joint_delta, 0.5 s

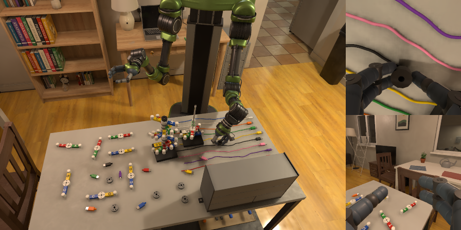R joints 28 9 141 35 -71 68, 570 -437 1098, 81 -58 -2, -57 -81 14, 44, tips 0 -31 145, 12 30 146, -12 30 146. L joints 1 29 87 33 -92 131, 661 170 788, 0 0 -100, 56 -83 0, 20, tips 0 19 144, 12 -18 146, -12 -19 146. Torso joints 460. Base. Camera 1501 7 1837, -69 -9 -72, -15 99 2

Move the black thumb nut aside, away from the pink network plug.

R500500500500500500499t500499500i500500500m500500500 L499496495499508495509t500505500i500495500m500495500 B500500500
